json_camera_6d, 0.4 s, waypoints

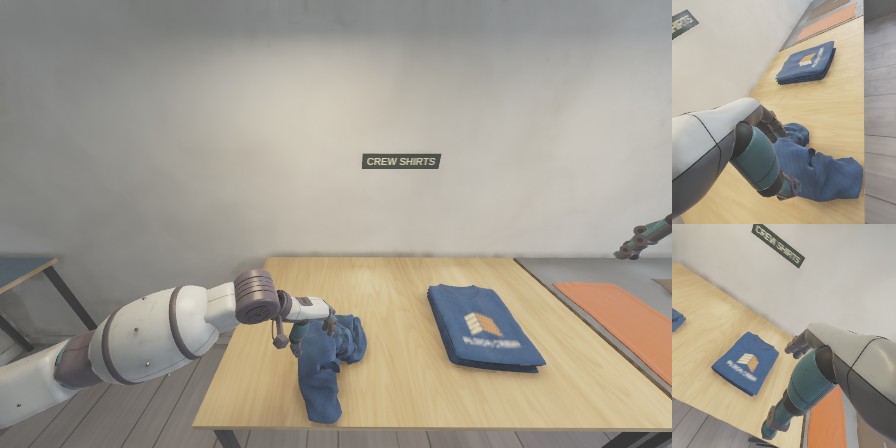R 600 91 397, 0 88 47, 0 -47 88, 119, tips 21 -14 152, 30 130 154, 6 130 155. L -60 314 611, 0 88 47, -77 31 -56, 79, tips 21 -8 153, 30 -108 155, 5 -108 155. Base. Head 0 28. Camera 768, 0 -88 -47
{"right": {"position": [0.600, 0.091, 0.397], "rotation": [-1.000, -0.004, -0.002, 0.000, -0.470, 0.883], "gripper": 0.119, "thumb": [0.021, -0.014, 0.152], "index": [0.030, 0.130, 0.154], "middle": [0.006, 0.130, 0.155]}, "left": {"position": [-0.060, 0.314, 0.611], "rotation": [0.642, 0.358, -0.678, -0.767, 0.305, -0.565], "gripper": 0.079, "thumb": [0.021, -0.008, 0.153], "index": [0.030, -0.108, 0.155], "middle": [0.005, -0.108, 0.155]}, "base": [0.000, 0.000, 0.000], "head": [0.000, 0.490]}

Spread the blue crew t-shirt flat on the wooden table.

{"right": {"position": [0.600, 0.090, 0.397], "rotation": [-1.000, -0.003, -0.001, 0.000, -0.471, 0.882], "gripper": 0.119, "thumb": [0.021, -0.014, 0.152], "index": [0.030, 0.130, 0.154], "middle": [0.006, 0.130, 0.155]}, "left": {"position": [-0.077, 0.354, 0.617], "rotation": [0.919, 0.183, -0.348, -0.394, 0.431, -0.812], "gripper": 0.078, "thumb": [0.021, -0.008, 0.153], "index": [0.030, -0.107, 0.155], "middle": [0.005, -0.108, 0.155]}, "base": [0.000, 0.000, 0.000], "head": [0.000, 0.489]}
